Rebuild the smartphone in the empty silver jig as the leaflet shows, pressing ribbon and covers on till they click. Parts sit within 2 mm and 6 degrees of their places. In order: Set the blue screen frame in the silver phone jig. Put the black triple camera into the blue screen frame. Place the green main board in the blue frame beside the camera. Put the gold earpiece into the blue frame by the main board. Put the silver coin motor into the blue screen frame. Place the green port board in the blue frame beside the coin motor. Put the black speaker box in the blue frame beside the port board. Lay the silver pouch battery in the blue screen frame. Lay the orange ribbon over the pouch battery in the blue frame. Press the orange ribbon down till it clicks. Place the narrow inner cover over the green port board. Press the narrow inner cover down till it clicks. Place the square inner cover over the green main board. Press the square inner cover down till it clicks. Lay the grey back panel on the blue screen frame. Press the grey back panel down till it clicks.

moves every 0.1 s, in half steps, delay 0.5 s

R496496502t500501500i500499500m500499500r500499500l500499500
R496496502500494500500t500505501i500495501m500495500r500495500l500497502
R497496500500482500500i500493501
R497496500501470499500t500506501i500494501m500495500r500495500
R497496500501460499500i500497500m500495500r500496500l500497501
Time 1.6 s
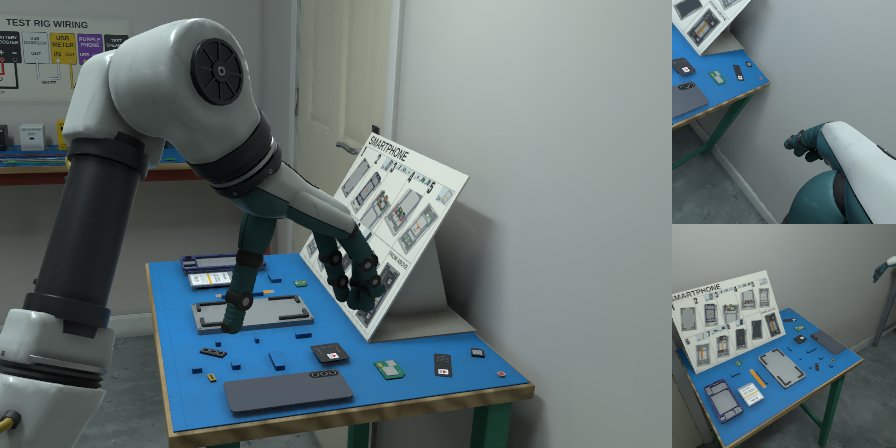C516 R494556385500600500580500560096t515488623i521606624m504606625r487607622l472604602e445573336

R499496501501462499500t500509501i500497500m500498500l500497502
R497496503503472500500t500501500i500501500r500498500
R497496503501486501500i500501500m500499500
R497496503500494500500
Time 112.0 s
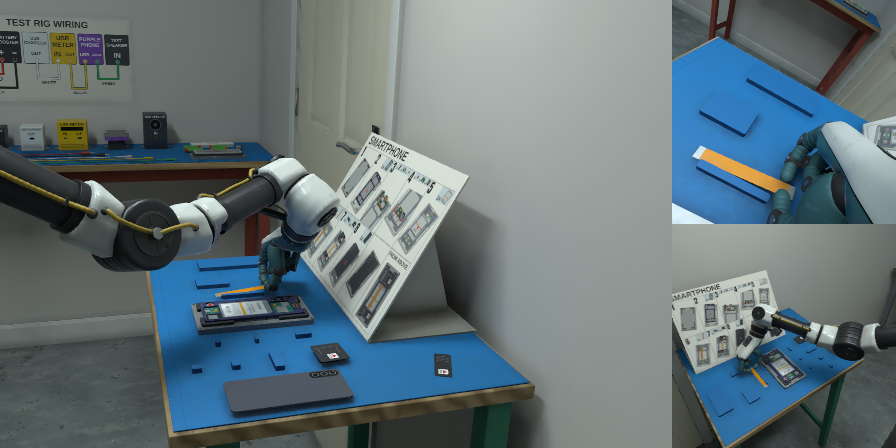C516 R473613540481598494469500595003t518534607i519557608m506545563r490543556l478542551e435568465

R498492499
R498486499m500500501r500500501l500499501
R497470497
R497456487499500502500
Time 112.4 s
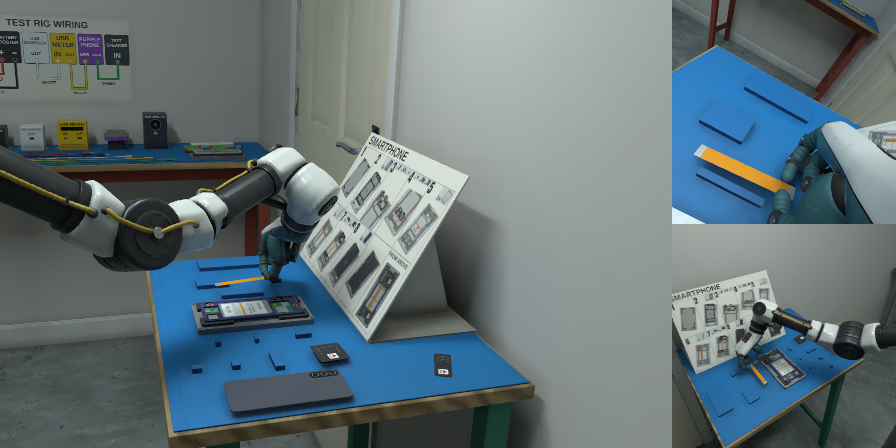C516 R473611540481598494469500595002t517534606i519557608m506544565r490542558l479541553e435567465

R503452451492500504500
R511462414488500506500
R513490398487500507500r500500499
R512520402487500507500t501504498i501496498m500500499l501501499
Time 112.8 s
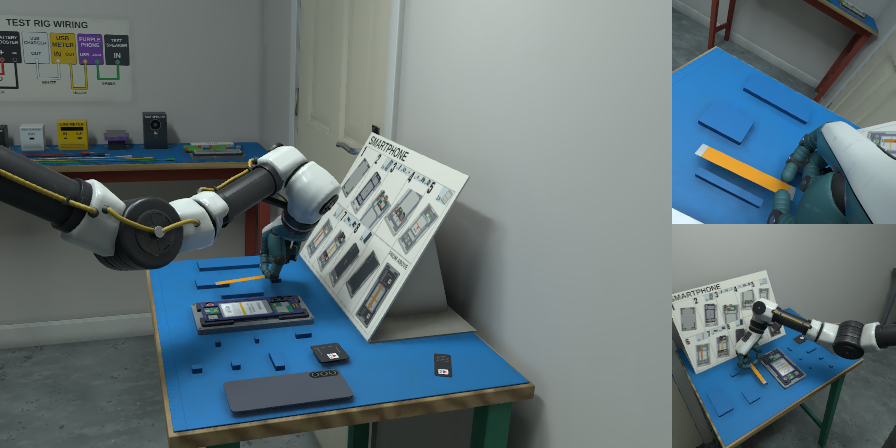C516 R473610540480598493469500595002t517534606i518558608m506544567r490541559l478540554e436567465

R507536434489500507500i501495497m500501498r500501498
R501534473495500503500i501496498m500501498r500501498l500501498
R498524493t500503498i501497498m500500499l500500499
R497512497m500500501r500500501
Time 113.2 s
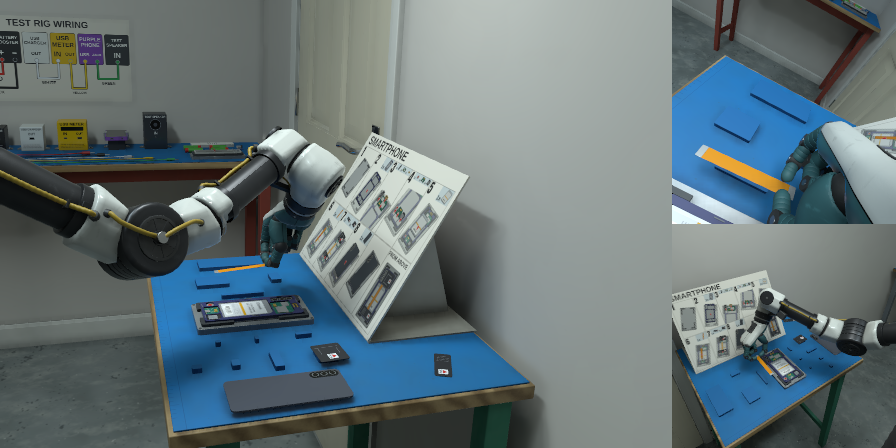C516 R475602527478597488469505595002t517534606i518558608m506544567r490541560l478540554e441569453

Rr500500501l501500501
Rm500500501
hold
R497496500i500496498
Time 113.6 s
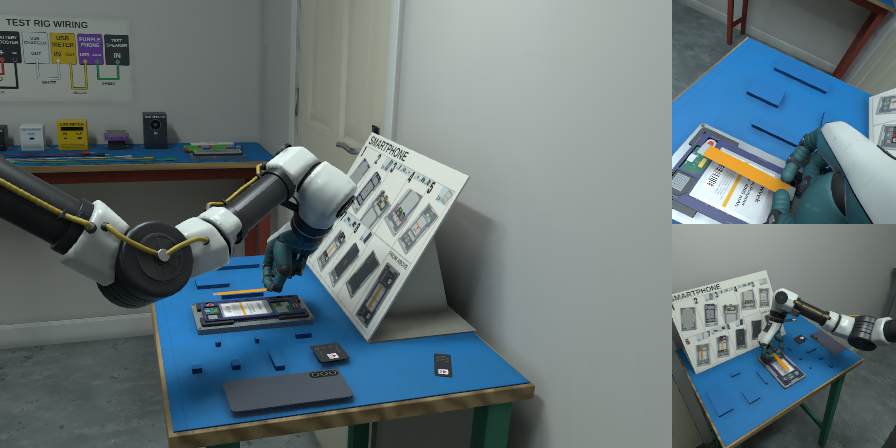C516 R476609516475595482469510595003t518534606i519557608m506545565r490542558l478541552e442571446

hold
R497500500503500505500m500500499r500500499
R498502499508498512500
R501506496510498513500
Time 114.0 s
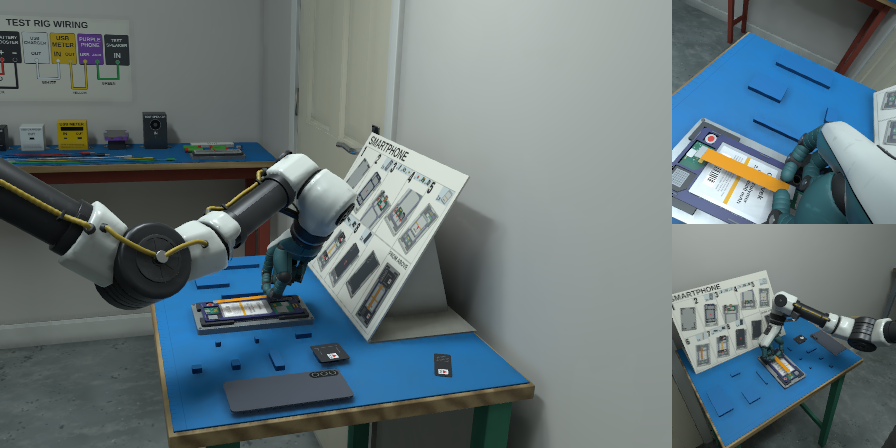C516 R476610515475595482469510595002t518534606i519558608m506545566r490542559l479541553e442571446

R500506497508498512500
R498506499507500508500
R498504499503500503500
R497504497
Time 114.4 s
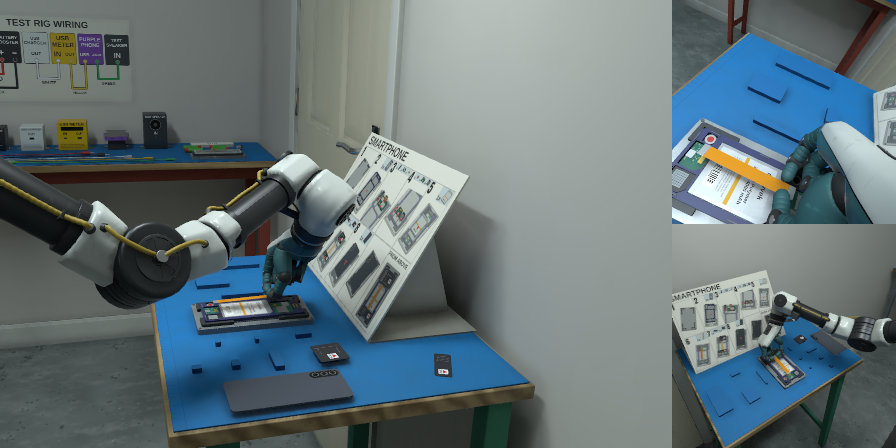C516 R476611516472595483469507595002t518534606i518558608m506545565r490542558l479541553e443571446

R497502500
hold
R497498497
R497498497
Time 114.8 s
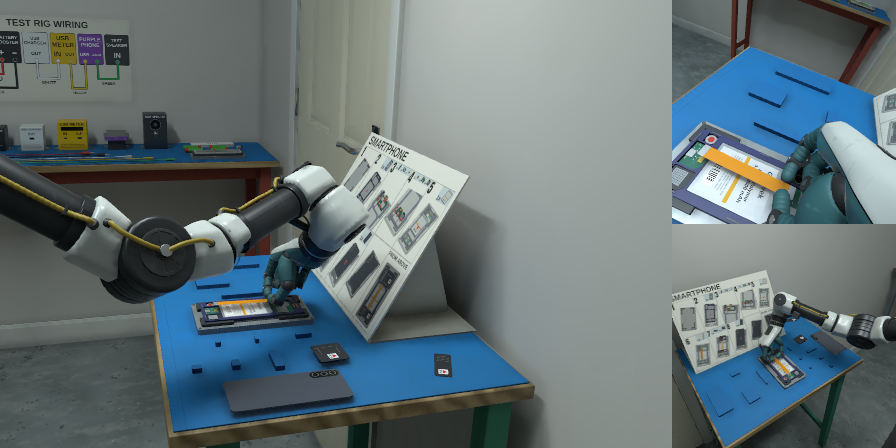C516 R476613516465593488468500595002t518534606i518558608m506545565r490542558l479541553e444569447

hold
hold
R497496497500498500500
R497494497500496500500
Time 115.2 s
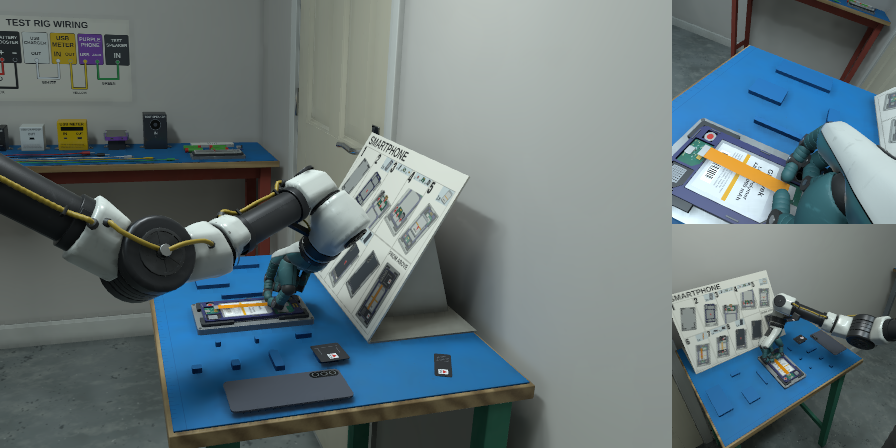C516 R476614516465593488467500594002t518534606i518558608m506545565r490542558l479541553e444570447

R495494496500496500500
R495496496
R497498497498498499500
hold
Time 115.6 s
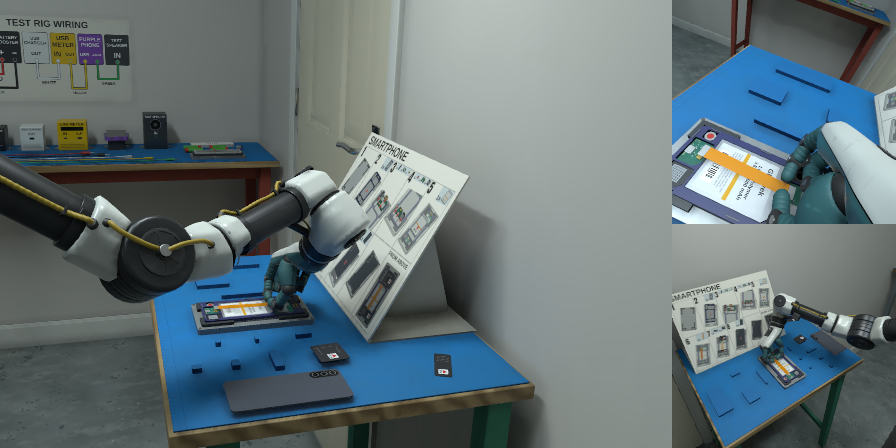C516 R476614516465593488467500594002t518534606i518558608m506545565r490542558l479541553e444569447

R496496499500500500500
hold
hold
Rt499502499i500497499
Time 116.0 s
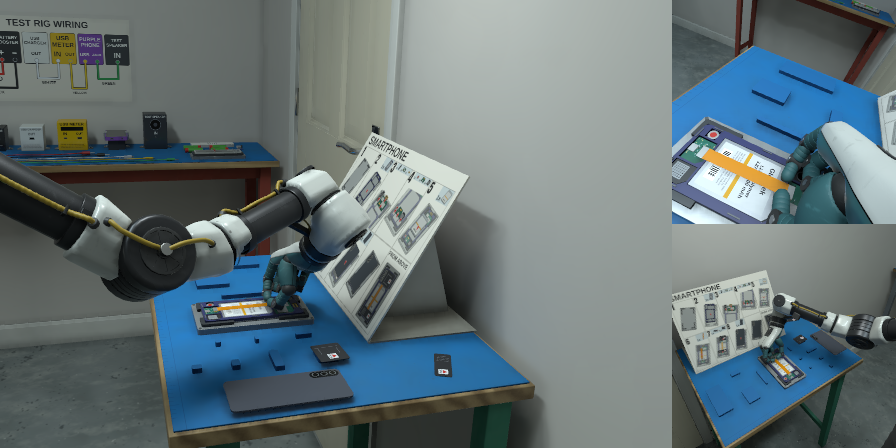C516 R476614515466593487465500594002t518534606i518558608m506545565r490542558l479541553e443569448

R497498497t500501500i500499500
Rt500499500i500501500
Rt500496501i499503500
Rt500494501i499506500
hold
Rt500496500
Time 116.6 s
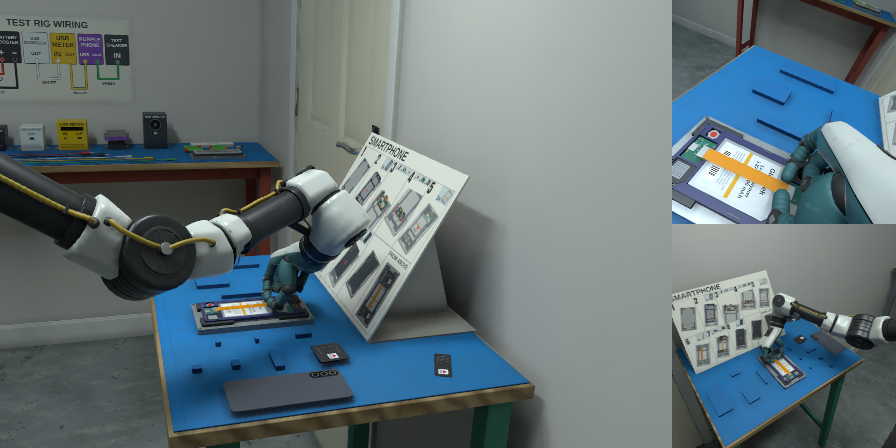C516 R476614515465593487465500594003t518534606i518558608m506545565r490542558l479541553e443569448

Ri500502500
hold
hold
hold
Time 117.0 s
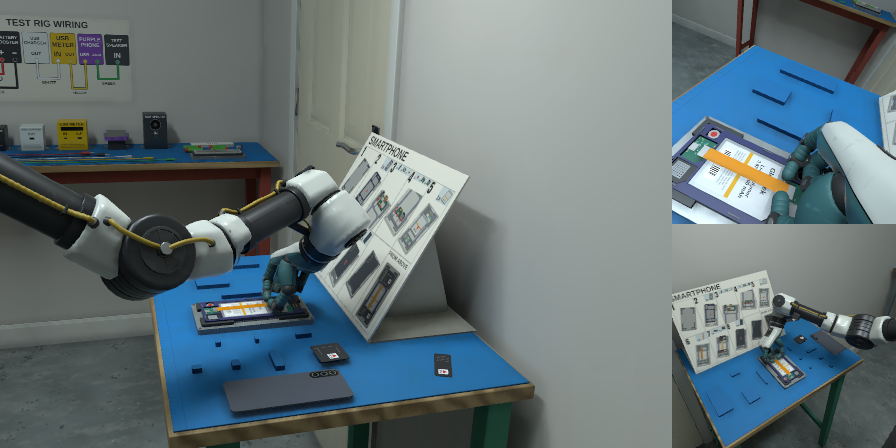C516 R476614515465593487465500594008t518530607i518562608m506545565r490542558l479541553e444569448

R496494499
R496490499
R498488499t500501500i500501500m500500501r500499501l500500501
R498486499m500499505r500500502l500499504
Rt500502500m500500506r500500502
Rt499501500m500500506r500500502l500500503
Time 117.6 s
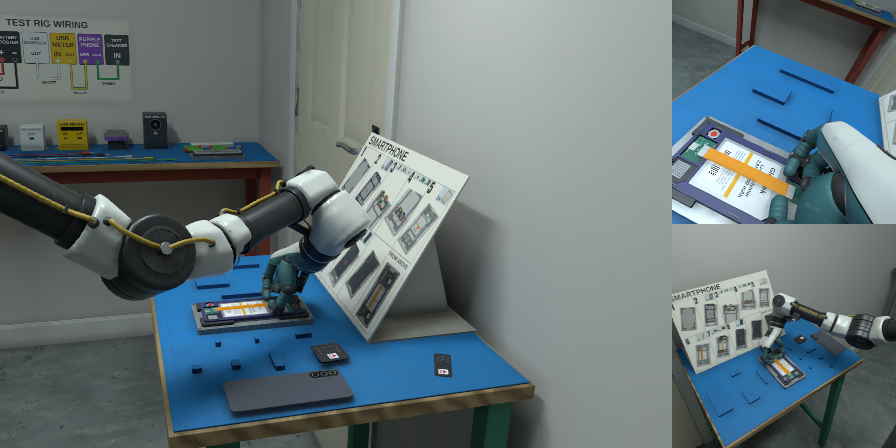C516 R476614515465593487465500594012t518528606i518564607m506545565r490542558l479541553e443569448

Rm500500504r500500502l500500502
Rm500499503r500500502
Rt500505500i500495500r500498505l501499502
R493494497502500494500m500500501l501499502
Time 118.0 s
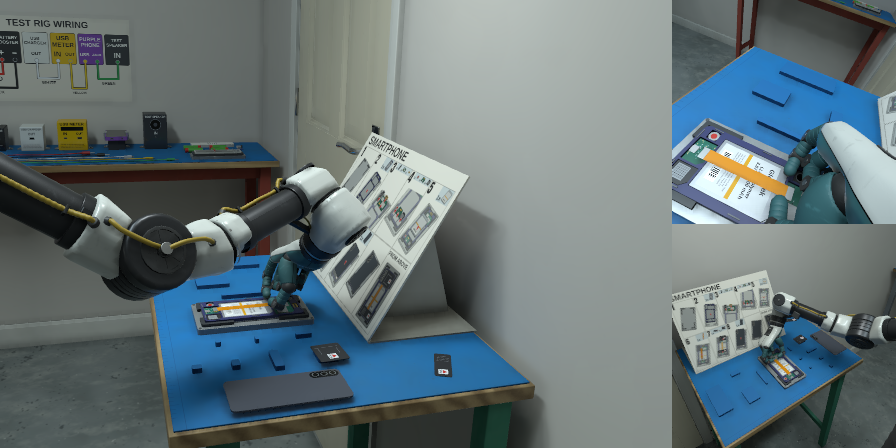C516 R476612515465593487465500594011t518528606i518565608m506544568r490542560l478540555e444569448

R487494494504500488500i500495500r500499503
R479496491508500478500i501495500
R473496491514500467500t500501500i501495500
R472496490513500464500t500502500i501495500
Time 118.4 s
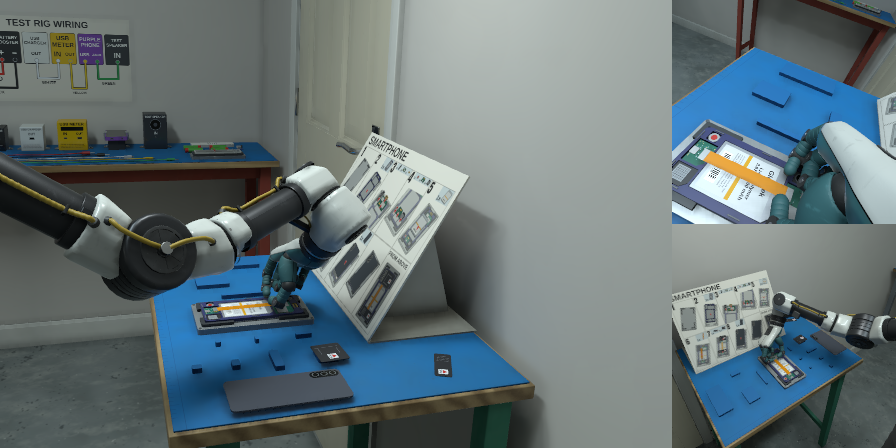C516 R476612515465593487465500594010t518529606i518565608m506543573r490542562l478540558e444569448

R472496490514500467500t500503500i500495500
R477496494510500478500t500503500i500495500
R483496496506500487500t500503500
R491500498502500494500t500503500
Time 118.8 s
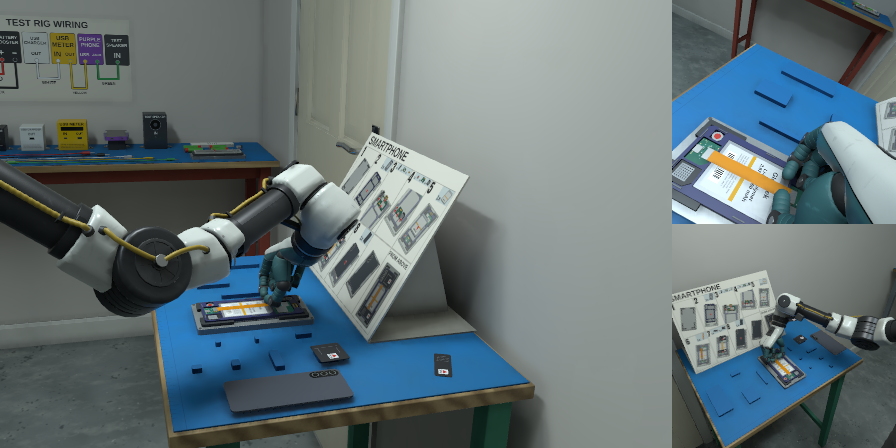C516 R474612514477597491465500594002t518534606i518558608m506543574r490540566l479539560e442575436

R497506500t500504500
R498510499t500505500
R498512499t500501499i501498499
R497514497t500502498i501496498m500500498r500500498l500500498
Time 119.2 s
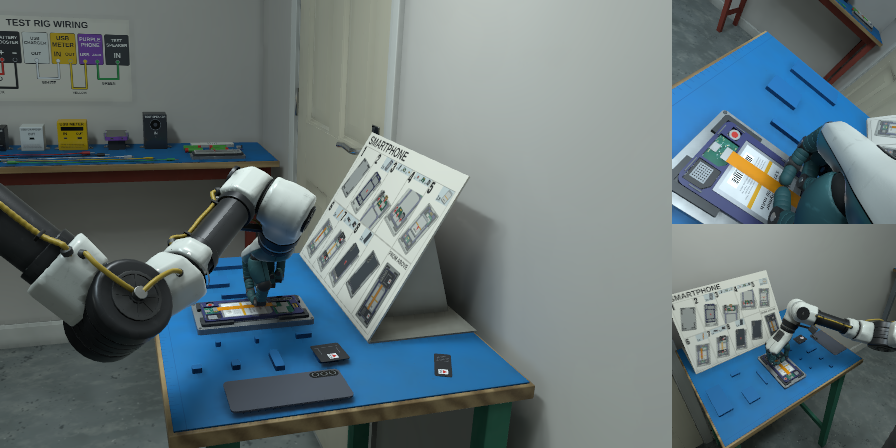C516 R470612513498600499465500594000t518537607i519552608m506543574r490540566l479539560e440578425

R497520497t500504497i501494497m500500497r500500497
R497524497t501506497i501493497m500500497r500500497l501500497
R498526496i501494498m500500497r500500497
R498528496m500500497r500500497l501501497
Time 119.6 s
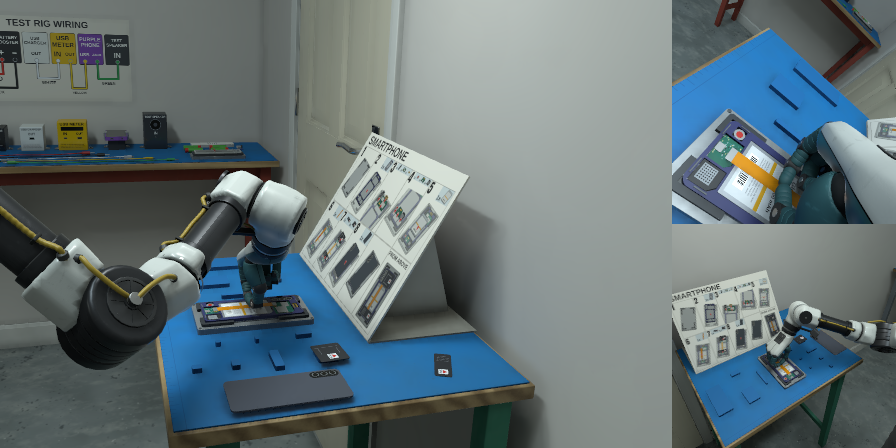C516 R470614513500600500465500594000t518540607i519552608m506543574r490540566l479539560e440579424

R497530495m500500497r500500497
hold
Rm500500497r500500497l500500498
hold
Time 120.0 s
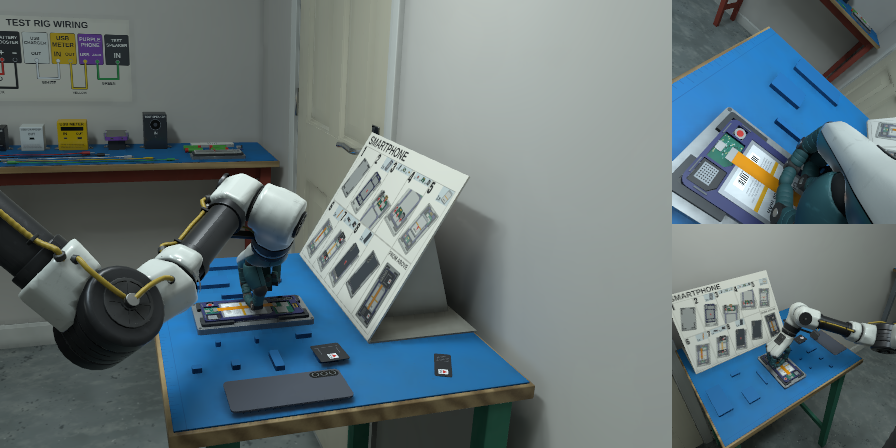C516 R470615514500600501465499594000t518540605i520551606m506544571r490540563l479539557e439579425

Rm500500497r500501498l500500498
R497520495
R497508495
R497498495m500501498r499501499l500501499
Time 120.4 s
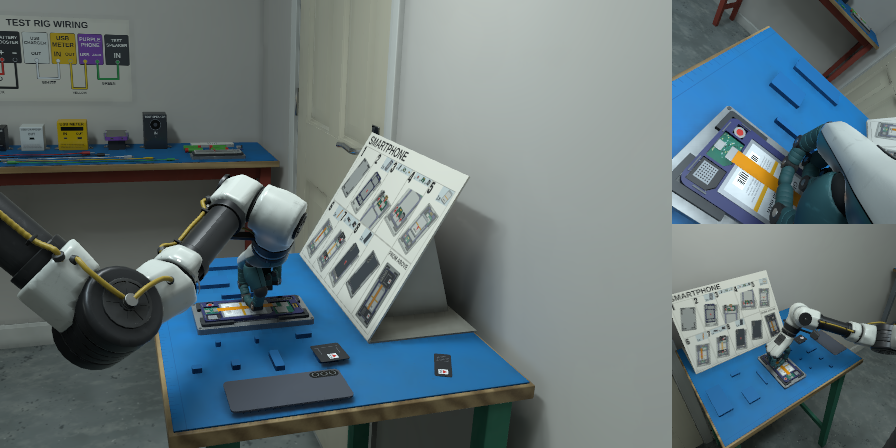C516 R470615514501600501465499594000t518540604i521550605m506544567r491540560l479540554e439579425

R495486496
R495480496m500501499r499501499
R496478499r500501499l500501499
R496484499r500501499
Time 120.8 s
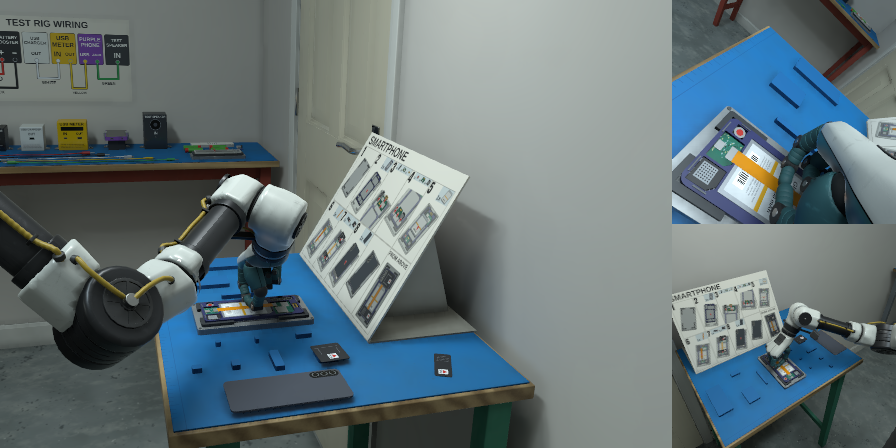C516 R470615514500600501465499594000t518540605i521550606m506544564r491541558l479540552e439579425

Rr500501499
R498496499
Rr500501500
hold
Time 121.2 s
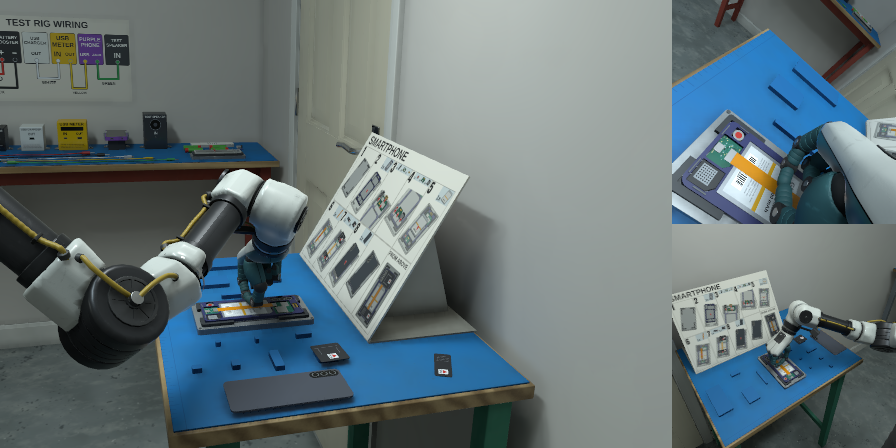C516 R469612513500600500465500594000t518540606i521550607m506545563r490542556l478541551e441578424

Rt500501499i499500499
R498494499t500500499i499500500m500500501r500500501l500500501
R498488499500502500500t500495501i499506501m500499504r500499502l501499503
R506478492500508500500t499489501i498517501m500498508r500498506l501497504
R527470470499522502500t499484501i498520500m500500507r500498508l501498507
R547470448498536506500t499487501i497515500m500500506r500499504
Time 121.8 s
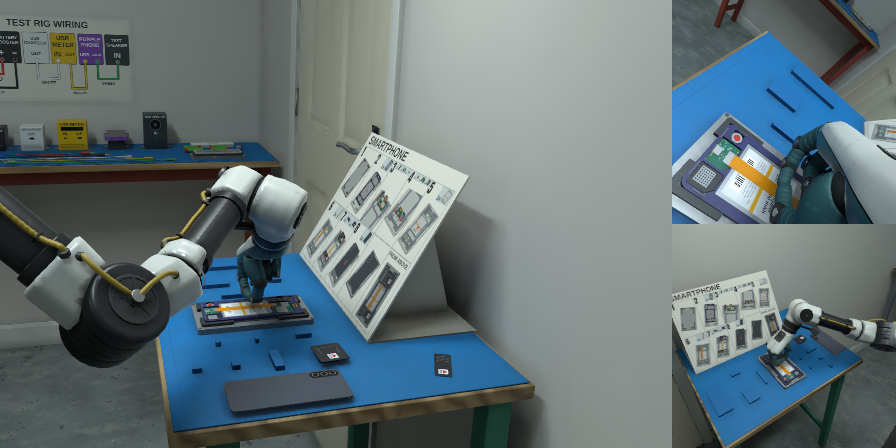C516 R469611513500600500465500594000t518540606i521550607m506545563r490543556l478542551e441578424

R563480435498548509500t500492501i499507500m500500504r500500502
R570490433498558509500t500497499m500500503r500500502l500500502
R573496438498564509500i500500499
R571496444498564509500t500500499
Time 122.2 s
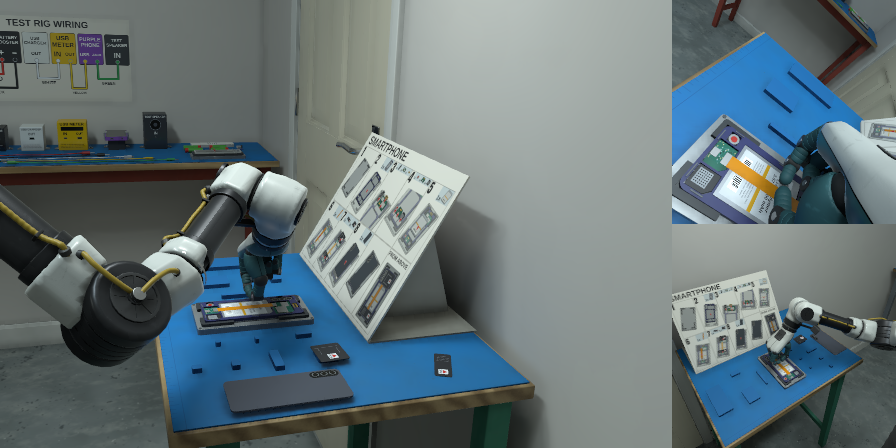C516 R471608512500600500469500595006t517532607i519562608m506543569r490541560l479540554e444574419

R573496448499568507500i500499500
R573496454501568506500
R571496457501566506500
R570496461501566506500
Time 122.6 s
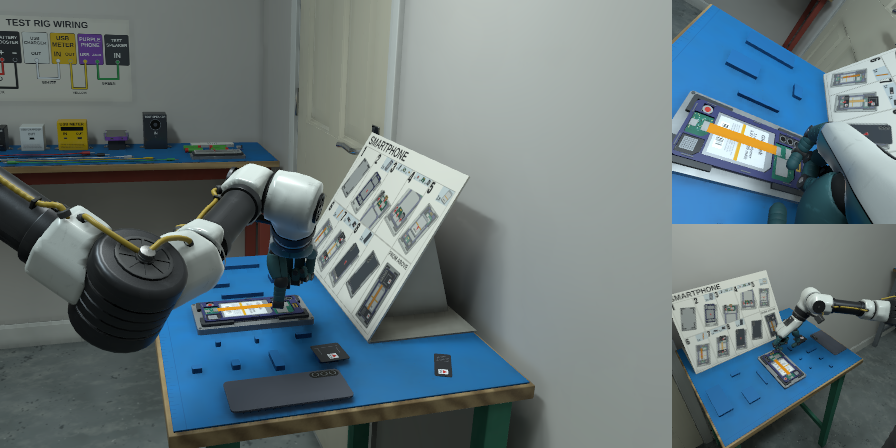C516 R485605498493600499507501600022t517521607i517573608m506544574r490541565l479539559e453555401

R570496461503566503500e501492498
R572496458504566501500
R574494457504568498500
R576498456506568499500
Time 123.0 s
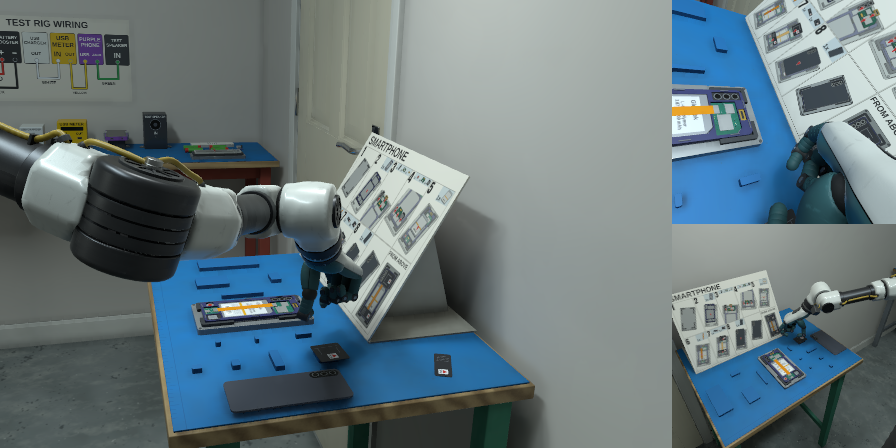C516 R501605487488599504554504584021t517522606i517572608m506544574r490541565l479539560e458533396

R581502455505564497500
R579506456505560497500
R570514461505552497500
R558522470504540498500
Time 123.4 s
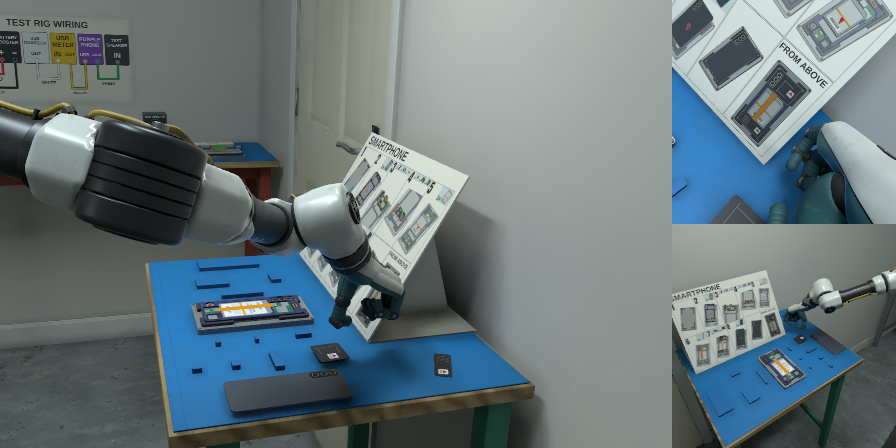C516 R518605479489599512587504549021t517522606i517572608m506544574r490541565l479539560e456540395

R535524482501524498500
R512518494501512498500
R498510499501506498500
hold
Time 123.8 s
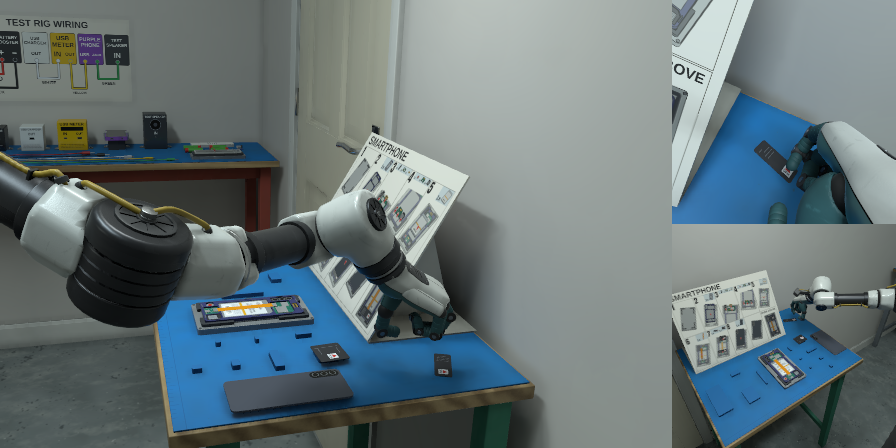C516 R536606470498598519600501504021t517522606i517572608m506544574r490541566l479539560e452557404

hold
R497496500
R497496503
R501498518
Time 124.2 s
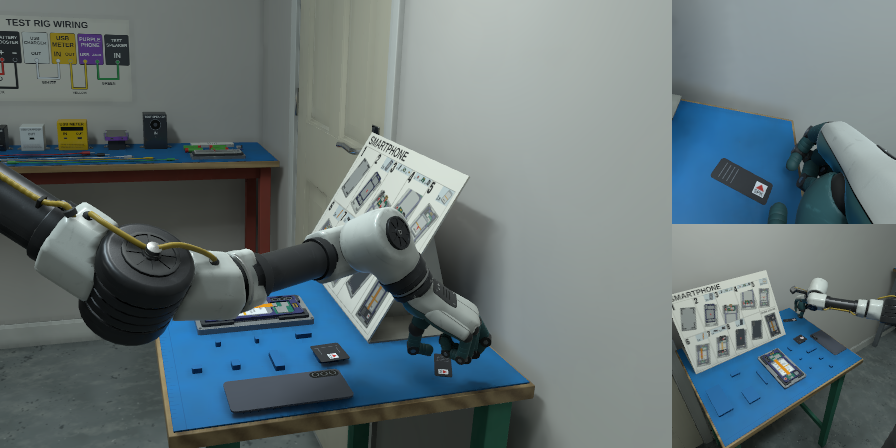C516 R544611466502598521599500488021t517522606i517572608m506544574r490541566l479539560e451563411

R502504535
R503516544
R500528541
R499526527
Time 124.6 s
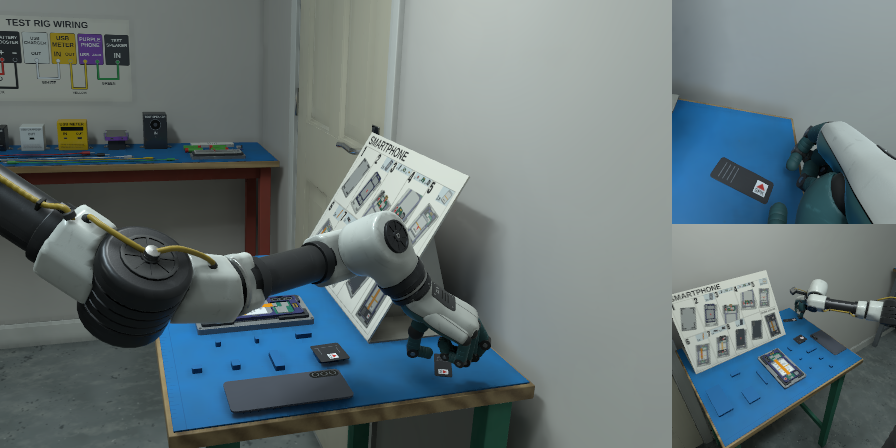C516 R544611466503598521599500488021t517522606i517572608m506544574r490541566l479539560e451563411

R497516507
R497508497
R498502496
hold
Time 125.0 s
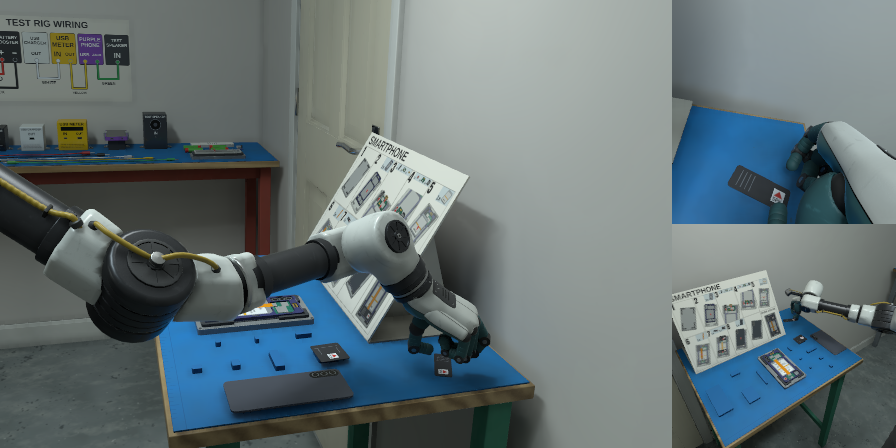C516 R545614473502598521599500488021t517522606i517572608m506544574r490541566l479539560e449568425

R496496499
hold
hold
R497498497t500505500i500495500
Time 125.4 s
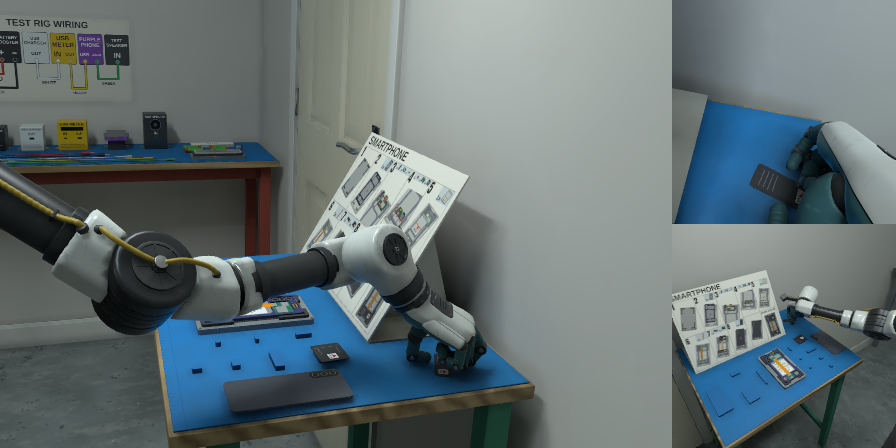C516 R545618476503598521599500488021t517522606i517572608m506544574r490541566l479539560e448569428

R497500497
Ri500495500
Rt500503500i500495500
Ri501495500
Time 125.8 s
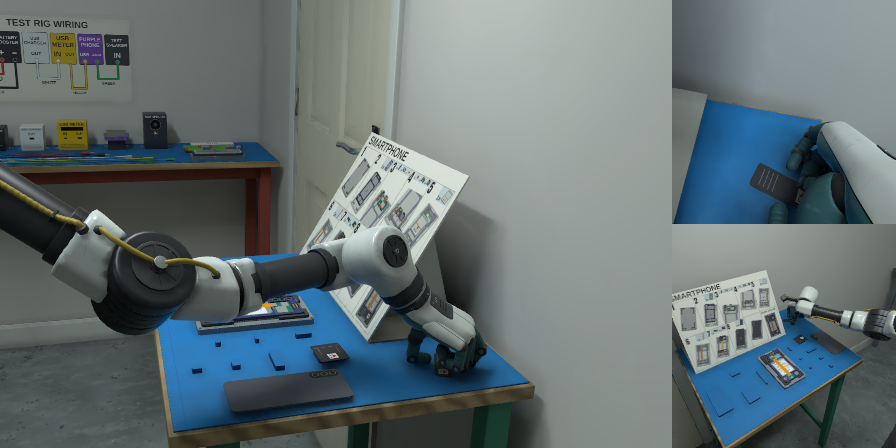C516 R545618476503598521599500488021t517522606i517572608m506544574r490541566l479539560e448569428

Rt500503500i500495500
Rt500504500i500495500
Rt500501500i500499500
Rt500502499i501497498m500500499l500500499
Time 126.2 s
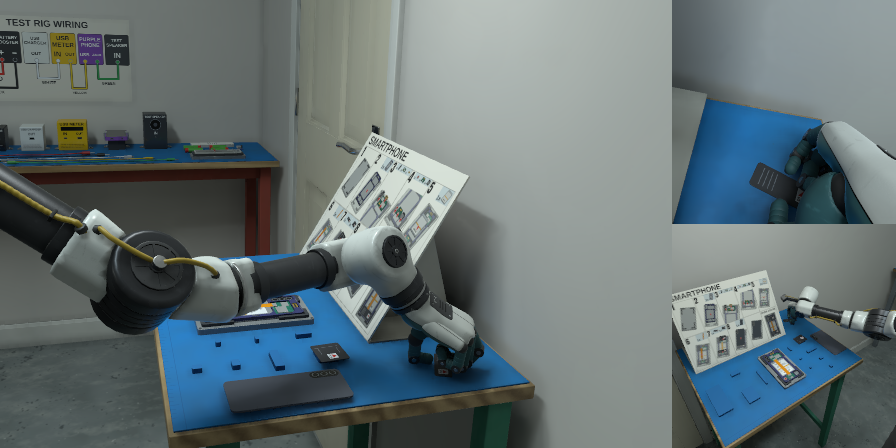C516 R545619476503598521599500488014t517525606i517565608m506544574r490541566l479539560e448569428

Rt500504498i501496497m500500497r500500497l500500497
Rl501500497
Rt500503499m500500497r500500497
R497500500m500500497r500500497l501501498
R497496500
R497488500m500500497r500500497l500500498
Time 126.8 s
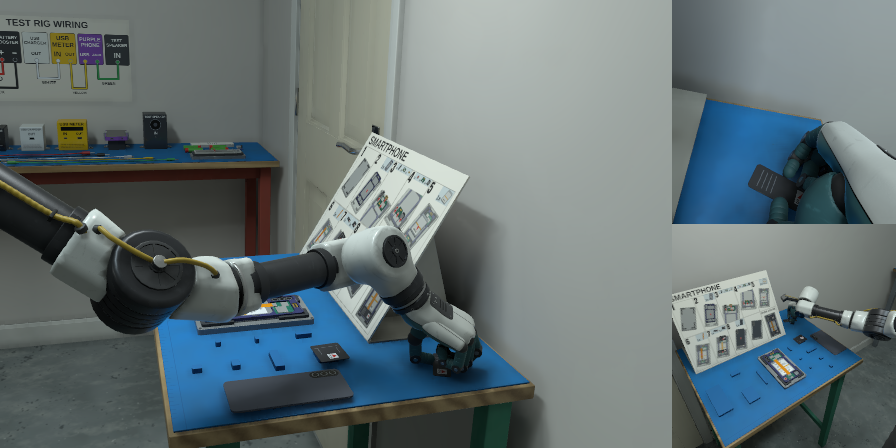C516 R545618476503598521599500488012t518526607i518563608m506544574r490541565l479539559e448569428

R493468499500498500500m500500497r500500497l500500498
R482448501t499501498i501495498m500500497r500501498l500500498
R455444505498494499500t499500499i501496499l500501499
R428452509498490499500m500500501r499501501
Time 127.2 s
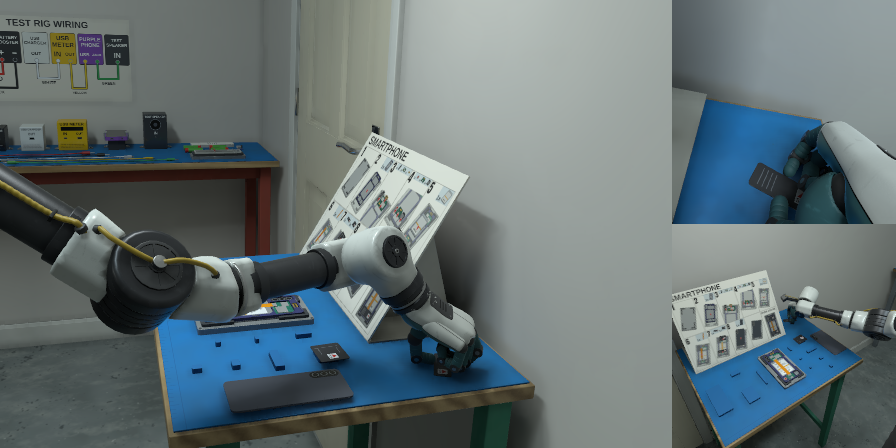C516 R545618476503598521599500488011t518528607i518564608m506544569r490541561l479540556e448569428

R409464511500488500500t499501499l500500501
R393476514499486502500i500496498
R381488517499484502500t500503498
R374494519499480502500m500500499r500500499l500500499
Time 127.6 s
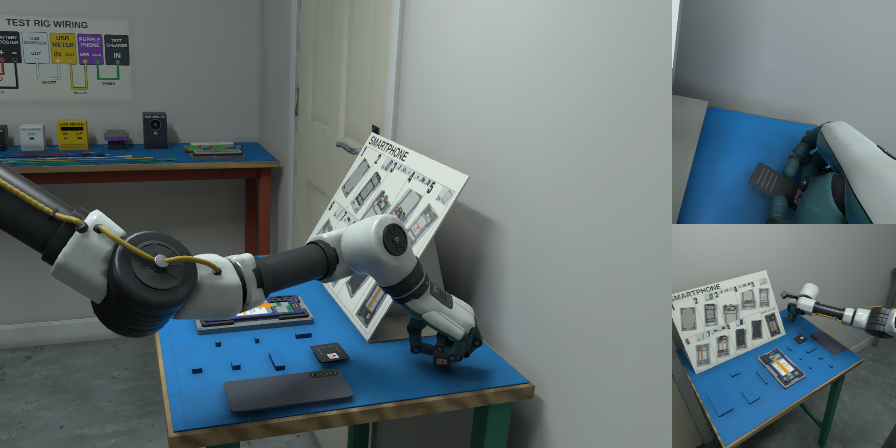C516 R543612476503598521599500489011t518527607i518564608m506544566r490541558l479540553e449568420

R376498523500480503500m500500498
R378498527500480503500i501495498r500501498
R380500531500480503500l501501499
R380498540500478503500m500501499
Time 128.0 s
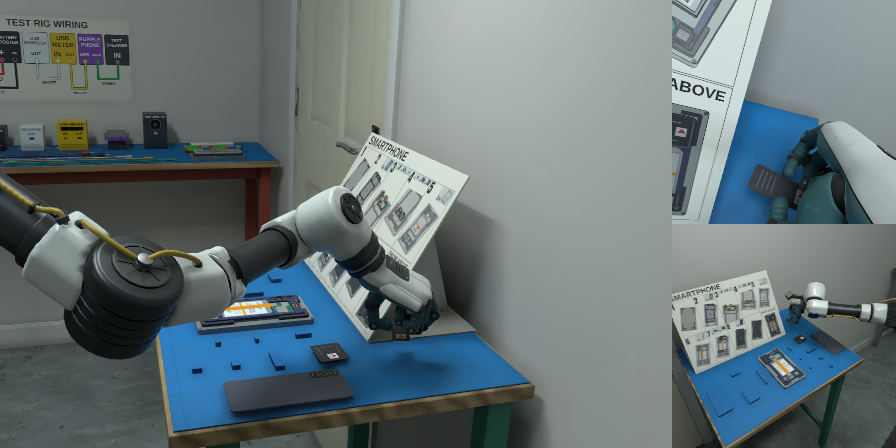C516 R522605479502598519600498498012t517527607i518563608m506544567r490542560l478540554e450560400

R390498547500480503500
R404498551502484501500
R414498552502488501500
R419500553502490501500t499501499
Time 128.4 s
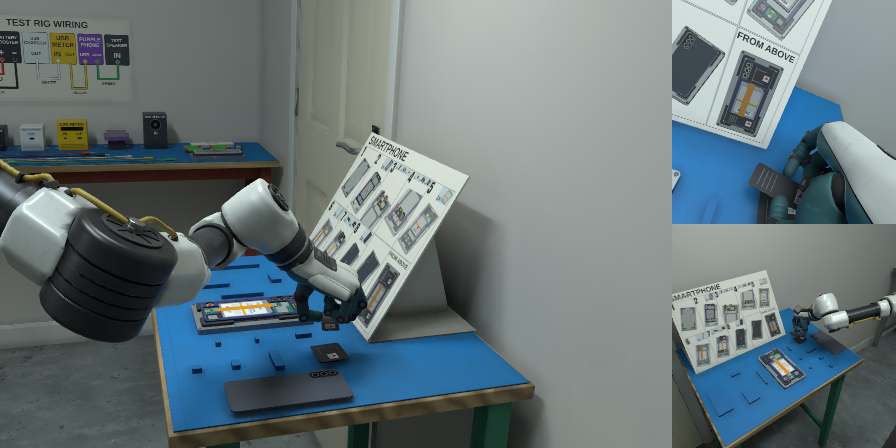C516 R496605484499598519599498513011t518528607i518564608m506544565r490542558l478541553e449555392

R422504555502490501500t499500499i501496498m500499501l500499500
R427506552500492500500m500499502r500499501l500499501
R442510540500496500500r500499502
R461514525m500500502l501500502
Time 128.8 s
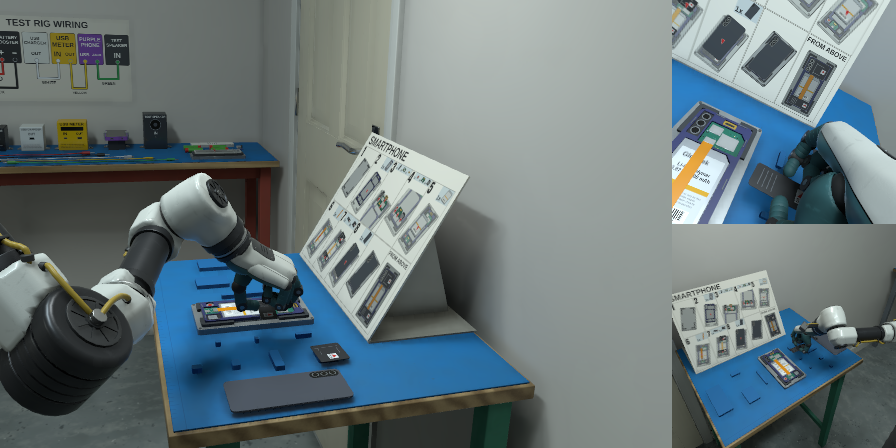C516 R473605493496598520597499526012t518528607i518564609m506545565r490543558l479542553e429585405

R481512511
R493508502
hold
hold
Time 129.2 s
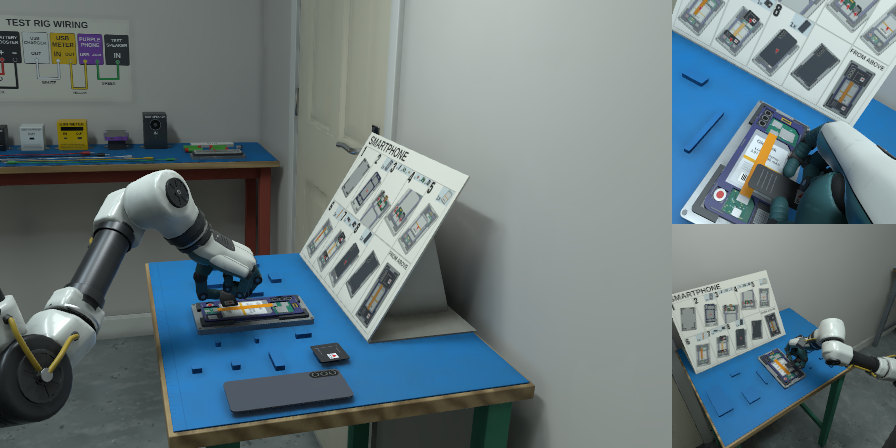C516 R458607505494598520595500532012t517527607i518563608m506544566r490542558l478541553e405600425

hold
R497500500502502501500
R497506500504504501500
R498508499504504501500
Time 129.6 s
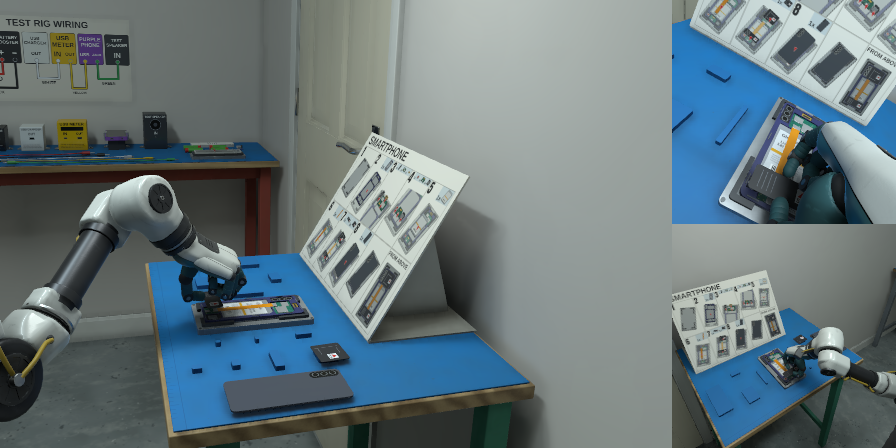C516 R454609507494598520595500532012t517527607i518563608m506544567r490542560l479541555e401601427

R498508499
R497508500
R497506500
R497504500
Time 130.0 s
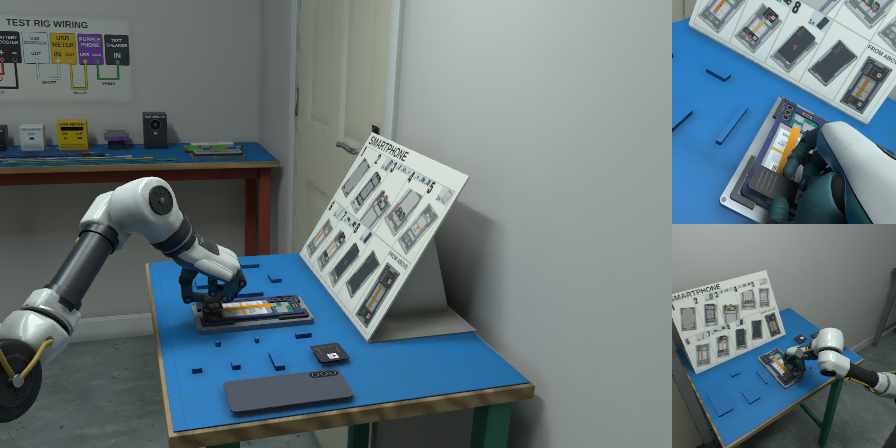C516 R454610507493597521595500530012t517527607i518563608m506544567r490542560l479541555e401601426

R497502500
R497502500
hold
hold
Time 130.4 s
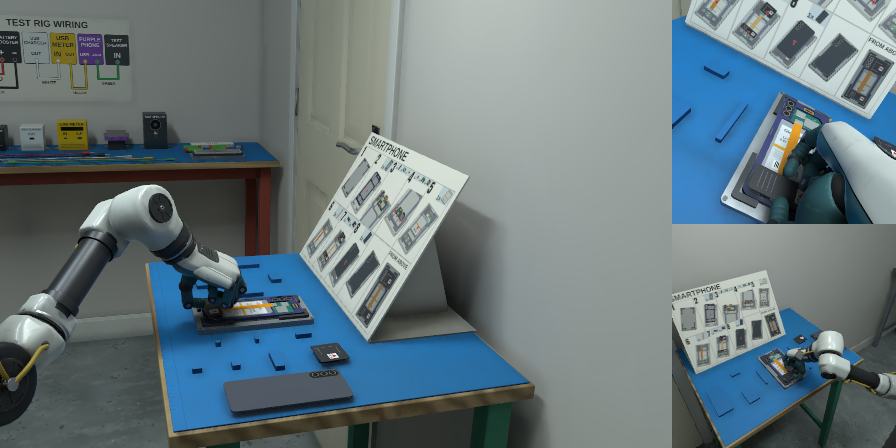C516 R454613507493597523596500529012t517527607i518563608m506544567r490542560l479541555e400601425

hold
Ri500499499
Rt500499500i500499500
Rt500498500i500502500
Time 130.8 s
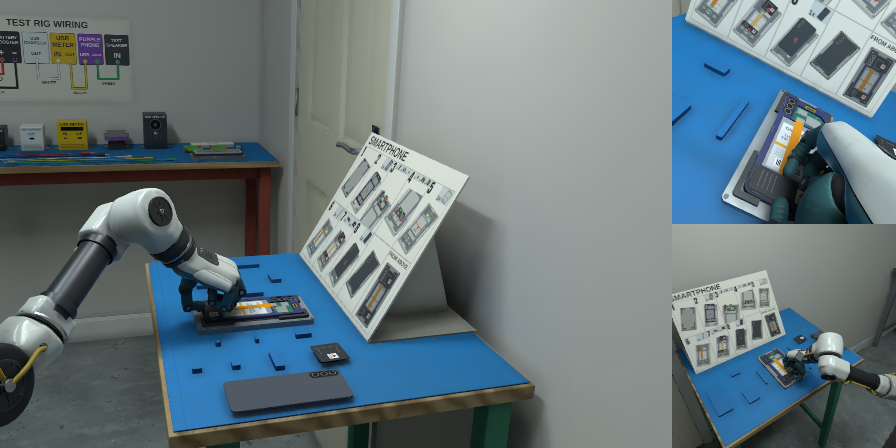C516 R454614507493597522596500529012t517527607i518563608m506544567r490542560l479541555e399602425

Rt500495500i500505500
Ri499508500m500500502r500500502l500499501
Rt500499500m500500504l500500502
Rm500500505r500500503l500500502
R498498499m500500504l500500502
R498496499r500500502
R497492500r500500502l500500502
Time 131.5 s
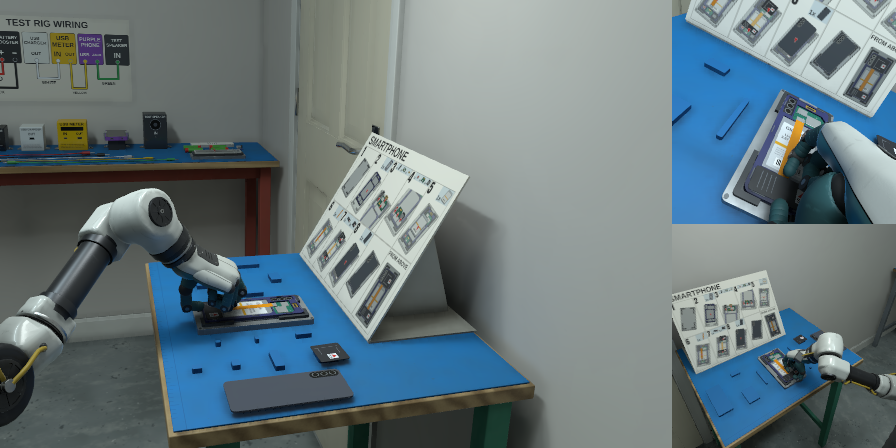C516 R454614507493597522596500529017t517523606i518567608m506544568r490542560l479541555e399602425

R497490500m500500501
R497490500r500499501
Rr500499501l501499501
R499492502
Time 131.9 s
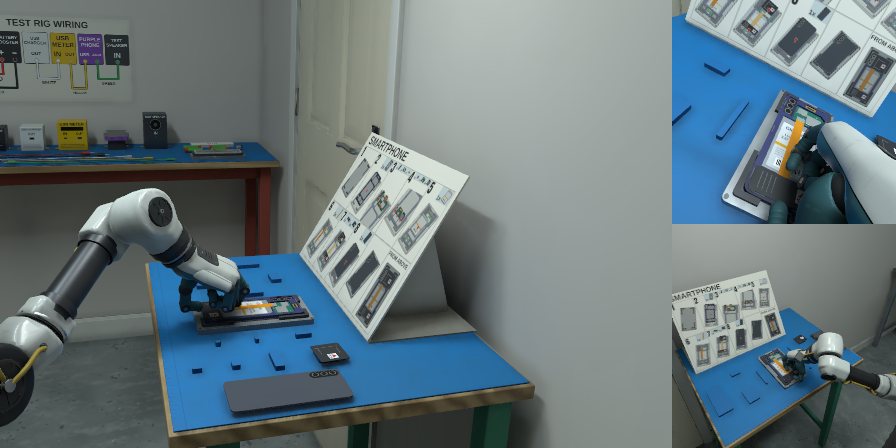C516 R454614507493597522596500529020t517523606i517571608m506544573r490541563l478540557e400601424

hold
R498496499r500500501
hold
hold
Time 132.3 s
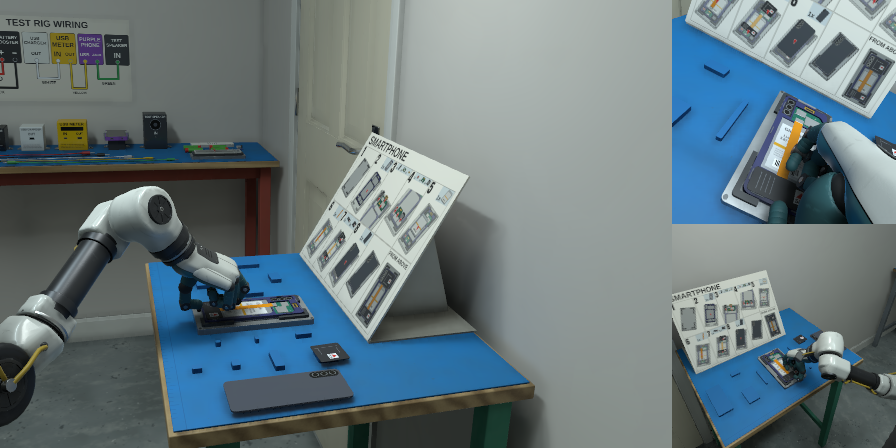C516 R454612507493597523596500529020t517523606i517571608m506544574r490541565l478540559e400601425

hold
R498498499494502498500t500505500i500495500
R498496499485502496500
R497496500477500494500i500495500
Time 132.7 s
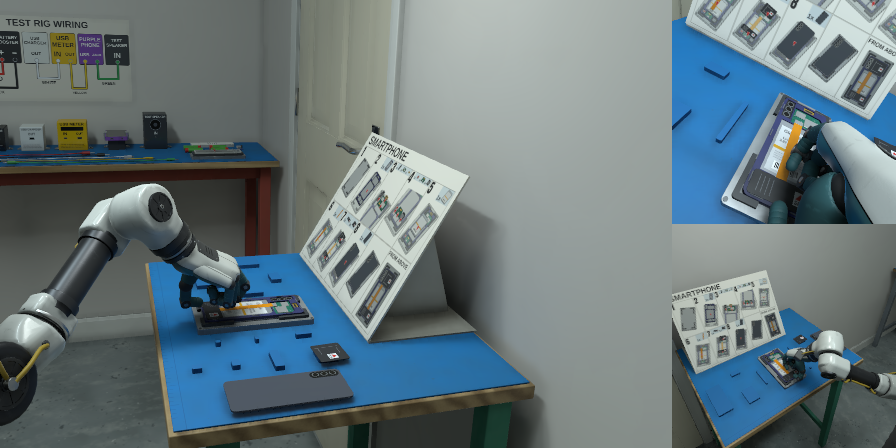C516 R454612507493597522596500529020t517523606i517571608m506544574r490540566l479539560e400601425

R497496500471500492500i500495500
R497496497476500491500i501495500
R497496497484500495500t501502500i501494500
Rt501503500i501494500
